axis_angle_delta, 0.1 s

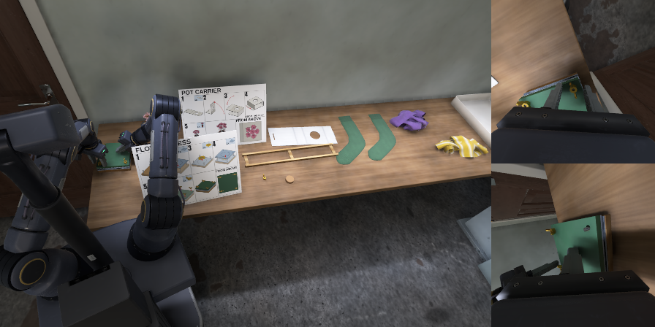R 583 -135 57, 35 67 -65, -30 -58 -76, 0. L 546 -40 59, 0 0 -100, 70 71 0, 42. Base. Camera -431 -160 1172, 50 -34 -79, -46 -88 9

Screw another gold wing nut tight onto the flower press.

right position: -0.1 0.0 -0.4; rotation: -0.81 0.59 0.01 0.5; gripper: 0.0
left position: 0.0 0.0 0.0; rotation: 0.66 0.09 -0.75 0.1; gripper: 0.3
base: 0.0 0.0 0.0
